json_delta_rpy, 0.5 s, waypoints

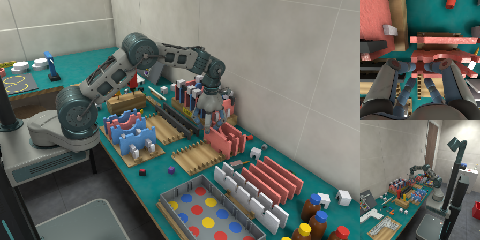R 618 -220 89, 0 0 -100, -71 -71 0, 37, tips 0 -28 158, 28 0 158, 0 28 157, -28 0 158. Base. Camera -10 -923 699, 48 70 -53, 83 -56 1

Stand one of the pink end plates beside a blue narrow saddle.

{"arm": {"position": {"x": 0.2, "y": 0.1, "z": -0.6}, "rotation": {"roll": 0.0, "pitch": -0.1, "yaw": 0.0}, "grip": 0.16, "thumb": {"thumb_x": 0.0, "thumb_y": 7.0, "thumb_z": 0.1}, "index": {"index_x": -5.0, "index_y": 0.0, "index_z": 0.0}, "middle": {"middle_x": 0.0, "middle_y": -5.0, "middle_z": 0.0}, "ring": {"ring_x": 5.0, "ring_y": 0.0, "ring_z": 0.0}}}
